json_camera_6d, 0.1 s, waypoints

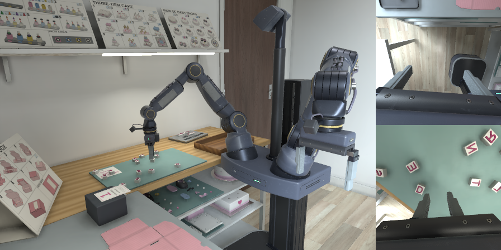R -185 157 1332, 4 97 24, -5 -23 97, 36. L 335 127 645, 4 97 24, -58 -17 80, 110. Base. Camera 1339, -4 -97 -23
{"right": {"position": [-0.185, 0.157, 1.332], "rotation": [-0.998, 0.051, -0.037, -0.048, -0.235, 0.971], "gripper": 0.036}, "left": {"position": [0.335, 0.127, 0.645], "rotation": [-0.814, 0.166, -0.556, -0.579, -0.171, 0.797], "gripper": 0.110}, "base": [0.000, 0.000, 0.000]}

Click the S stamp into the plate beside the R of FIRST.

{"right": {"position": [-0.211, 0.179, 1.257], "rotation": [-0.997, 0.022, 0.075, 0.067, -0.234, 0.970], "gripper": 0.036}, "left": {"position": [0.335, 0.127, 0.645], "rotation": [-0.815, 0.166, -0.556, -0.579, -0.172, 0.797], "gripper": 0.110}, "base": [0.000, 0.000, 0.000]}
